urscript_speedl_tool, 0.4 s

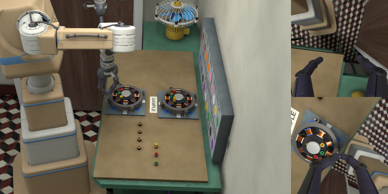R -131 1125 1302, -1 100 -1, -88 -1 -48, 1, tips 0 -9 146, 0 8 147. L -196 1063 1734, 0 100 0, -15 0 99, 89, tips 0 53 146, 0 -52 147. Base. Camera 2049, 2 66 75, 100 -3 0

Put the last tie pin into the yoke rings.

speedl(in_tool([-0.003, -0.001, 0.034, -0.07, 0.00, 0.00]), a=5) # right
rq_move(255) # right
set_thumb([0.000, 0.000, 0.000]) # right
set_index([0.000, 0.000, 0.000]) # right
speedl(in_tool([0.000, 0.000, 0.000, 0.00, 0.00, 0.00]), a=5) # left
rq_move(75) # left
set_thumb([0.000, 0.000, 0.000]) # left
set_index([0.000, 0.000, 0.000]) # left
set_base([0.000, 0.000, 0.000])
